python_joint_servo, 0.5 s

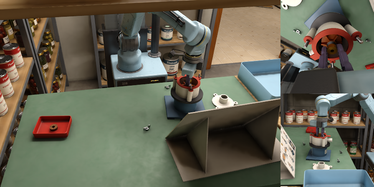R joints 3 34 35 79 -45 87 -49, 588 178 148, 0 -1 -100, 85 -53 0, 24. Torso joints 422. Base. Camera 1390 -173 721, -78 14 -61, 17 98 1
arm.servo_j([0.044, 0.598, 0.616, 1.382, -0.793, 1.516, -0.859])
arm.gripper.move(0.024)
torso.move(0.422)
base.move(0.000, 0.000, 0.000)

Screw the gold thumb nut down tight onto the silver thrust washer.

arm.servo_j([-0.083, 0.591, 0.412, 1.333, -0.679, 1.502, 0.136])
arm.gripper.move(0.000)
